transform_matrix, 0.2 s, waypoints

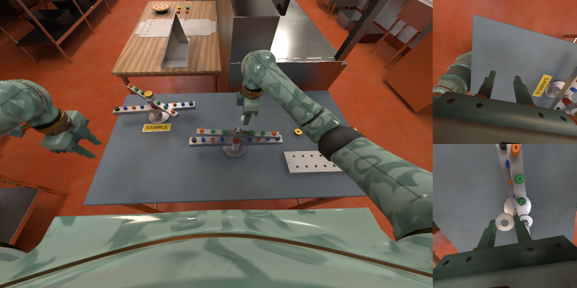R 488 -127 166, 1 -1 -100, -100 7 -1, 37. L 350 396 187, 0 -2 -100, 100 1 0, 39. Base. Camera 102 -2 616, 51 -1 -86, -3 -100 0
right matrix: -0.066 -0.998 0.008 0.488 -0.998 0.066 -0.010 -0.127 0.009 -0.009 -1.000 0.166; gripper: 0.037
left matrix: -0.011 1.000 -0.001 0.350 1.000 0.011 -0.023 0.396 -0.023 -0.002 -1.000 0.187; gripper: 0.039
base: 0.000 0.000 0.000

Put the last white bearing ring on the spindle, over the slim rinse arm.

right matrix: -0.014 -1.000 -0.001 0.469 -1.000 0.014 -0.001 -0.086 0.001 0.001 -1.000 0.182; gripper: 0.027
left matrix: -0.011 1.000 -0.001 0.350 1.000 0.011 -0.023 0.396 -0.023 -0.001 -1.000 0.187
